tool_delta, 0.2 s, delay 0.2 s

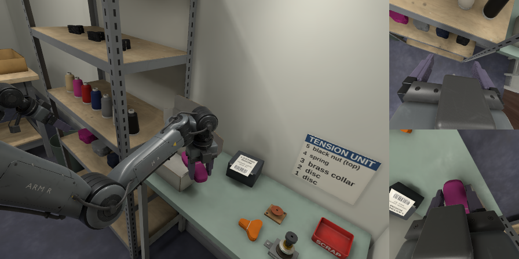R 64 520 584, 5 100 0, -93 4 -36, 54. L -509 483 780, 35 78 52, 83 -1 -55, 94. Base. Camera 1440, 4 51 86, 100 -9 0

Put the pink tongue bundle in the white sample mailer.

R391511504498506457495 L500500500 B500500500
